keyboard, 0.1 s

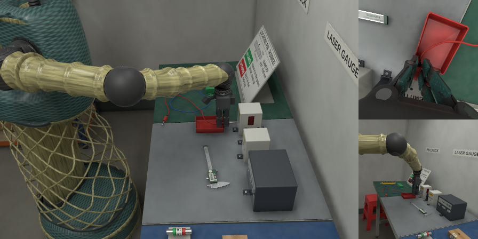R 131 943 1181, 2 100 0, 1 0 100, 13. Camera 994, -3 62 79, 100 5 0

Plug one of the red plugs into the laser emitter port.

> d3 x13
